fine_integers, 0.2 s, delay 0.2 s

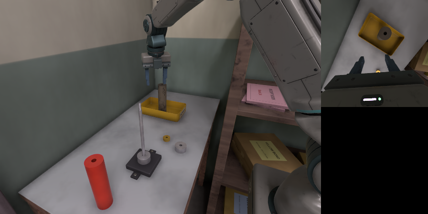R 582 -279 197, 9 -13 -99, -79 -61 1, 62. Camera 255 323 424, 41 -79 -46, -89 -45 -1
58219,-27890,19683,27440,-13461,2129,6163

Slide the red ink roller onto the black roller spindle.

56605,-17267,20553,29439,-9551,1679,6163
